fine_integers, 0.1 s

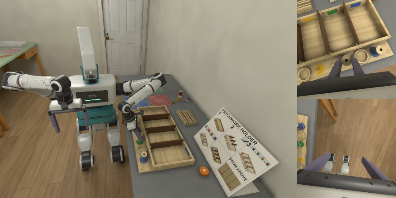R 430 -95 225, 0 0 -100, 0 -100 0, 128. L 404 285 49, 10 40 -91, 97 -23 0, 35. Base. Camera 1092 82 803, -80 27 -53, 28 96 7
43028,-9509,22510,-31411,5,4,12800,40436,28483,4928,-22306,-17642,-4772,3467,0,0,0

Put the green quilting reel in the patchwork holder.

43024,-9506,22510,-31412,4,3,12800,40435,28483,4528,-22309,-17647,-4773,87,24,0,-1
